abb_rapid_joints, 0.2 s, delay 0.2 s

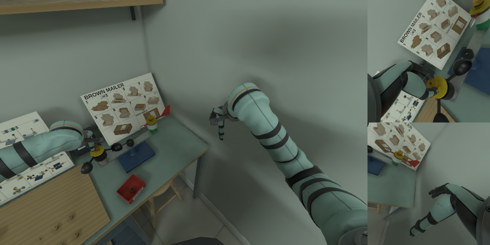R joints 37 37 -13 126 89 -143 98, 452 -215 302, -1 0 -100, 100 -2 -1, 81, tips 13 -10 103, 18 89 104, 3 90 105. L joints 55 60 -59 101 63 -82 94, 544 265 185, 0 1 -100, -98 -21 0, 18, tips 13 -25 104, 20 -56 105, 5 -56 105. Torso joints 328. Base. Camera 101 -16 684, 71 -15 -68, -20 -98 1
T_ROB_R: MoveAbsJ [36.7,37.1,-12.8,126.3,88.9,-142.8,97.6], vmax, fine, tool0;
T_ROB_R: g_MoveTo 80.6;
T_ROB_R: Set_thumb [12.7,-10.4,103.3];
T_ROB_R: Set_index [17.8,89.0,104.3];
T_ROB_R: Set_middle [3.4,89.6,105.3];
T_ROB_L: MoveAbsJ [54.5,60.0,-59.2,100.9,63.4,-82.0,93.8], vmax, fine, tool0;
T_ROB_L: g_MoveTo 18.4;
T_ROB_L: Set_thumb [13.5,-25.1,103.9];
T_ROB_L: Set_index [20.2,-56.3,104.8];
T_ROB_L: Set_middle [4.9,-55.9,104.7];
Set_torso [328.3];
Set_base [0.0,0.0,0.0];

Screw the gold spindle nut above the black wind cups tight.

T_ROB_R: MoveAbsJ [36.4,36.8,-12.8,126.1,88.3,-142.5,97.0], vmax, fine, tool0;
T_ROB_R: Set_thumb [12.6,-10.3,103.3];
T_ROB_L: MoveAbsJ [54.5,65.7,-60.5,94.5,81.0,-52.1,33.6], vmax, fine, tool0;
T_ROB_L: g_MoveTo 3.9;
T_ROB_L: Set_thumb [13.4,-38.0,99.7];
T_ROB_L: Set_index [19.2,-49.9,103.2];
T_ROB_L: Set_middle [4.9,-48.6,102.1];
Set_torso [329.9];
Set_base [0.1,-0.1,0.0];
